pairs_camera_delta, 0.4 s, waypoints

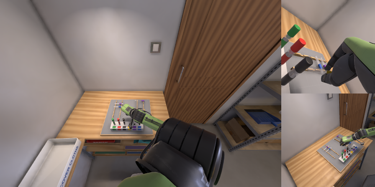R -123 152 765, -17 35 92, -74 -66 12, 2, tips 15 35 125, 16 59 126, 6 44 72, -10 41 64. Base. Head -51 44. Camera 759, 0 -72 -69

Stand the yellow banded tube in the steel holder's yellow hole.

position x=+37 y=+12 z=-33 rotation rx=+21.4 ry=-4.9 rz=-31.1 grip=-2 thumb thumb_x=+0 thumb_y=+2 thumb_z=+0 index index_x=+0 index_y=-3 index_z=-1 middle middle_x=+0 middle_y=+0 middle_z=+0 ring ring_x=+0 ring_y=+0 ring_z=+0 | base forward=+0 left=+0 turn_left=+0.0
